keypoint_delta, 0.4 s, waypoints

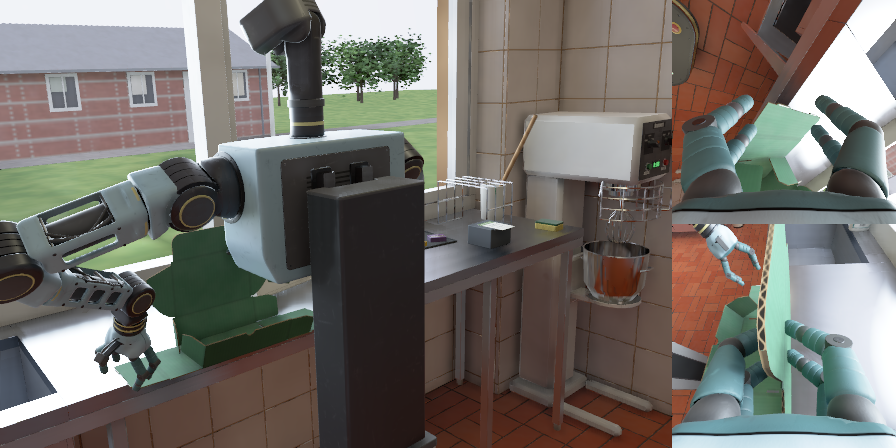R -277 423 1453, -64 56 -53, -62 2 78, 0, tips 19 -6 129, 19 6 129, -19 8 128, -19 -4 127. L -460 574 1133, -27 90 35, -88 -37 28, 63, tips 19 40 131, 19 -40 131, -19 -40 131, -19 40 131. Base. Camera 1553, -1 24 97, 100 4 0

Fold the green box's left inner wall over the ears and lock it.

R499508497502501499502502499t500522486i500470477m500470480r500524483 L511543480477465524479489539t500500500i500499500m500500500r500501500 B500500500
